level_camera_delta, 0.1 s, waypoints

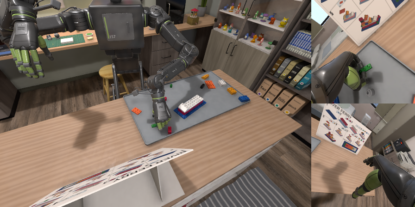R -397 275 463, 0 100 0, 17 0 -99, 96, tips 15 -12 123, 21 106 124, 4 106 125, -13 107 122, -28 104 102. L 21 589 426, 0 100 0, -28 0 96, 3, tips 18 -33 106, 19 -60 107, 6 -44 70, -10 -40 62, -21 -39 56. Base. Camera 1390, 1 71 70, 100 -1 0

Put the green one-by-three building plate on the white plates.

R500500500500500500500 L499500500500500500497t501490496i501511495m500500498r500500498l501500498 B500500500
